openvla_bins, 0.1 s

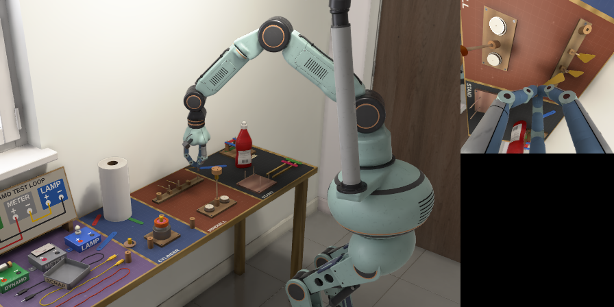R -117 35 2047, 0 88 47, -64 -36 68, 0, tips 0 -7 147, 6 4 146, -7 5 146. Camera 1021, 0 -91 -42

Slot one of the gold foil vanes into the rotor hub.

132 125 119 129 108 117 0 128 128 128 128 128 128 128 128 128
